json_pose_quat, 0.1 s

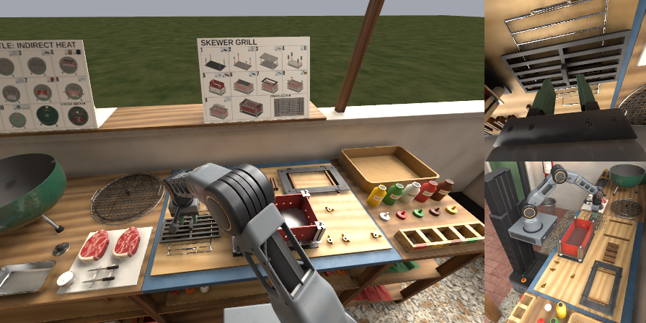R 469 322 89, 0 0 -100, -1 100 0, 38. Base. Camera 25 159 718, 77 -7 -63, -9 -100 0
{"arm": {"position": [0.469, 0.322, 0.089], "rotation": [0.002, 0.007, -1.000, 0.000], "gripper": 0.038}, "base": [0.000, 0.000, 0.000]}

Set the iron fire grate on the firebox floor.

{"arm": {"position": [0.469, 0.321, 0.076], "rotation": [0.002, 0.008, -1.000, -0.001]}}
